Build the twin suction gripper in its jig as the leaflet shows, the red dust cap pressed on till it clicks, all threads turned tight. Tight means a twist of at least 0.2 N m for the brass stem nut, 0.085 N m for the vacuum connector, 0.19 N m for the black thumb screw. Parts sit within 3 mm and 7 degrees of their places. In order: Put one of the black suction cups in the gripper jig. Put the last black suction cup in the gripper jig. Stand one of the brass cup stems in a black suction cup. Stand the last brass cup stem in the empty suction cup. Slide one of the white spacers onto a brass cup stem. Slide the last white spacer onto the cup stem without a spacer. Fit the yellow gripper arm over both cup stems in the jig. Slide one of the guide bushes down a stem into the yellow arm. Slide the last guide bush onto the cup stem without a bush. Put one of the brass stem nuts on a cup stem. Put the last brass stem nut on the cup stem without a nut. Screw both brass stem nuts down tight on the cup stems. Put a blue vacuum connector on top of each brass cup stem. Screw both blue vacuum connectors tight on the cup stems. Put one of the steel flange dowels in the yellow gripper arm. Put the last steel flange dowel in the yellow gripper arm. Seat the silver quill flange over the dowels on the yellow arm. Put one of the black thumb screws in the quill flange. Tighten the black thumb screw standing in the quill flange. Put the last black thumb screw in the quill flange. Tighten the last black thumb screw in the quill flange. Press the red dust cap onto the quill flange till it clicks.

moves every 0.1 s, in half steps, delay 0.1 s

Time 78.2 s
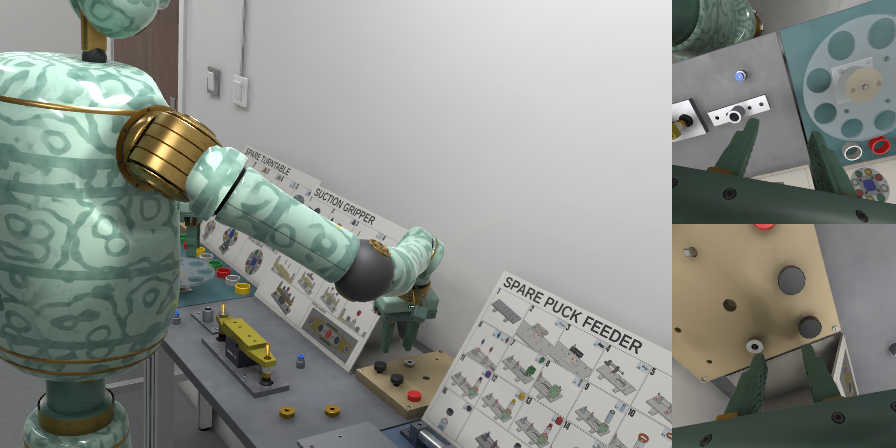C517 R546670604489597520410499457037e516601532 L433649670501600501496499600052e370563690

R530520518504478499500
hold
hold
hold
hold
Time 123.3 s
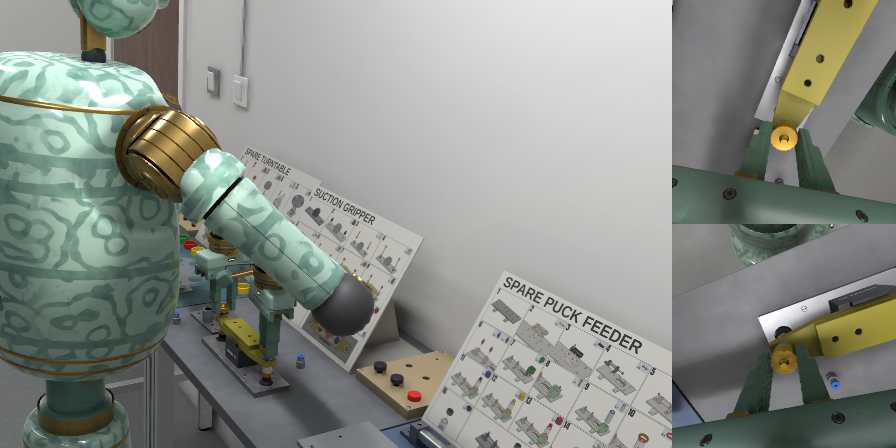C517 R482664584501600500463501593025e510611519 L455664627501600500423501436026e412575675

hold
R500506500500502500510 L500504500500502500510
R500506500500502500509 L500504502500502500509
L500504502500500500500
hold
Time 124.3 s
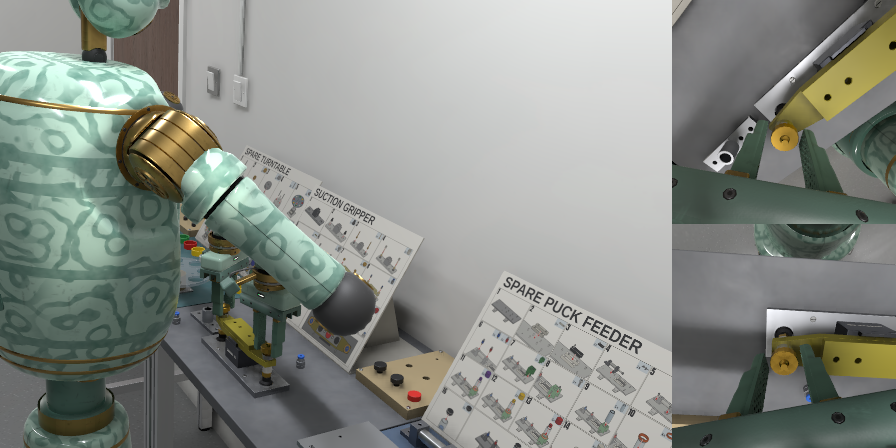C517 R482664584501600500413501549034e511610519 L456664628501600500481500402035e413574675

R498498500500382500500e500500502 L499498498500382500500
R498500500500382500500 L500500498500382500500
R498500500500382500500 L500500500500382500500
R500500500500382500500 L500500500500380500500
R500500500500382498500e500500500 L498500500500380500500
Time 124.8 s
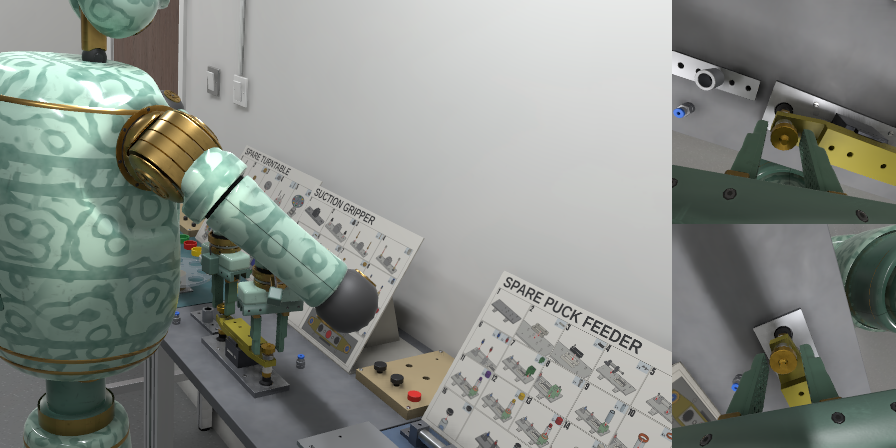C517 R482664584501600500412500453034e512609519 L456664627501600500572499431035e413574675

R500498500500380498500 L498498500500382500500
R500498500500380500500 L500498500500382500500
R500500500500382500500 L500500500500382500500
R500500498500382500500e500500500 L500500500500382500500
R500500498500382500500 L498500500500382500500
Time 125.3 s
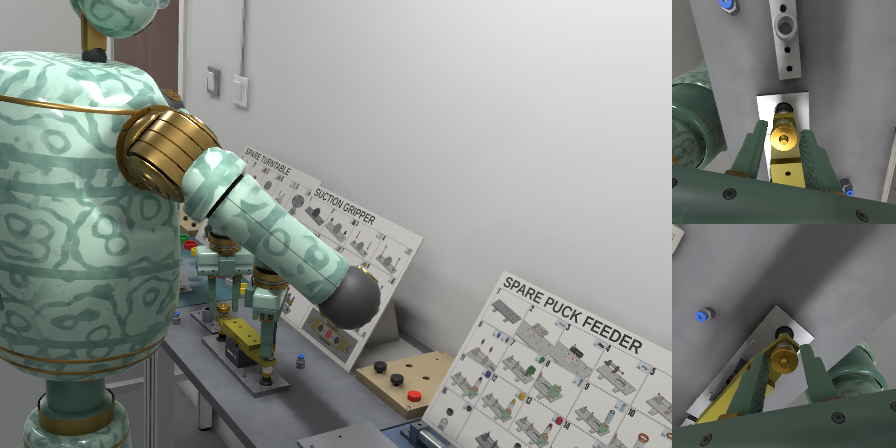C517 R482664584501600500503500400034e512608520 L456664628501600500594499534035e413573675

R498500500500382500500 L498500500500380500500
R500500500500382500500 L500500500500382500500
R500498500500380500500 L500498498500382500500
R500498500502382500500e499502498 L500498498500382500500
R498500500502382500500 L498500500500380500500
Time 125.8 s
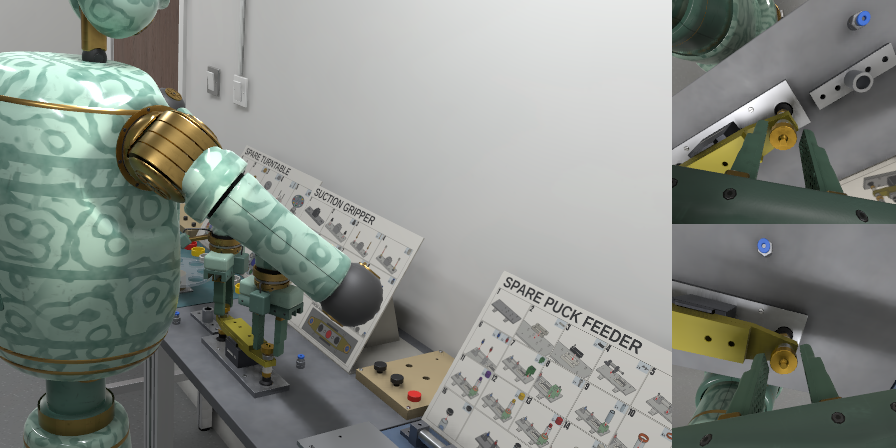C517 R482664584501600500595499468034e513608520 L456664627501600500501500600035e414572675

R499500498500380500500 L498500500500380500500
R500498500500382498500 L500500500498382500500
R500500500500408500466 L500500500498408500466
R500500500500456500500 L498500500500456500500
R500500500500488500500
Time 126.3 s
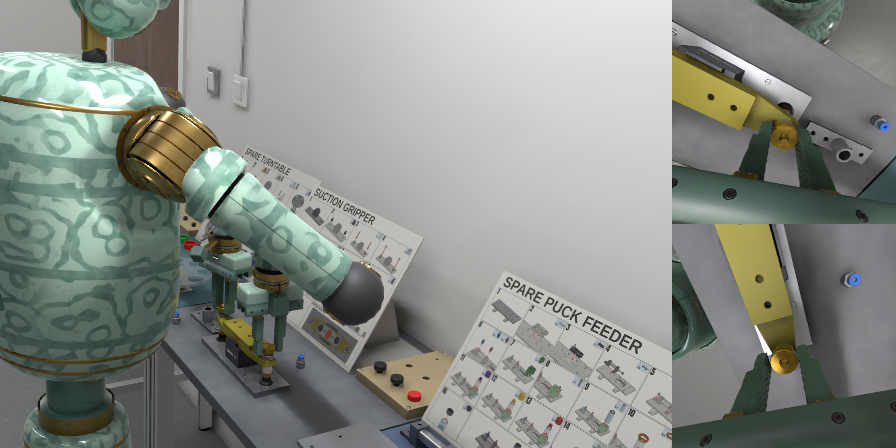C517 R482664584501600500586499550026e514607520 L456664628501600500425501566026e414572675

hold
R500500500500528500500 L500500500500526500500
R500502500500574500500e495508495 L500502500500574500500
R500504500500608500500 L500502500500606500500
R498504500500618500500 L498504500500618500500
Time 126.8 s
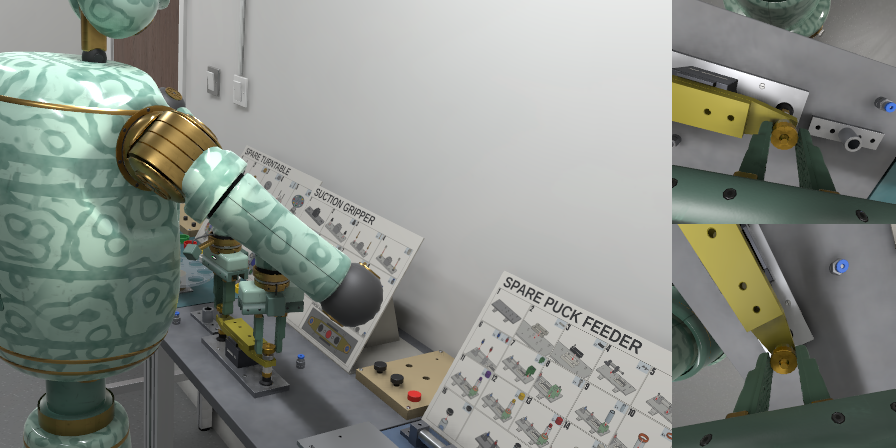C517 R482664584501600500598499519026e513607520 L456664627501600500452501588026e414572675

R498506500500620500500 L500506500500620500500
R498506500500620500500 L500506500502620500500
R500506498500618500500e493510496 L498504500502618500500
R500504500500620500500 L498504500500620500500
R498504500500620500500 L500504502500620500500
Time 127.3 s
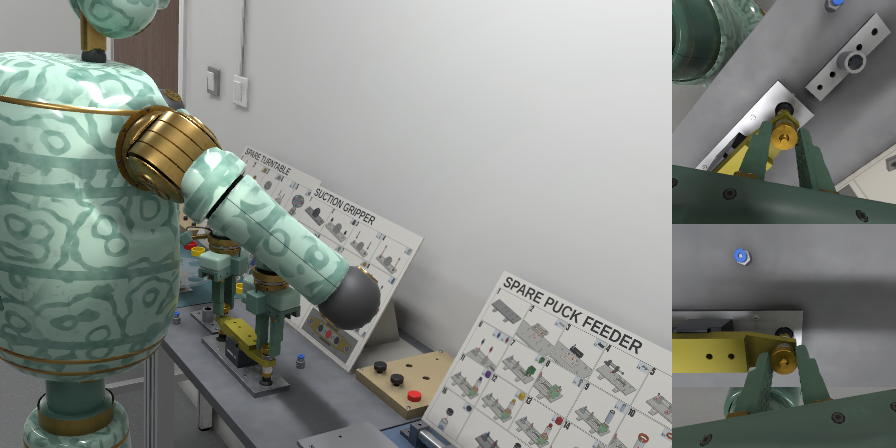C517 R482664584501600500561500421026e512608520 L456664627501600500556499583026e414573675

R498504500500620502500 L500504502502620500500
R498504500500620502500 L500504502502620500500e505498497
R498504500500620502500 L500504500502620500500
R498504500500620500500e491510496 L500504502500620500500
R498504500500620500500 L500504502500620500500
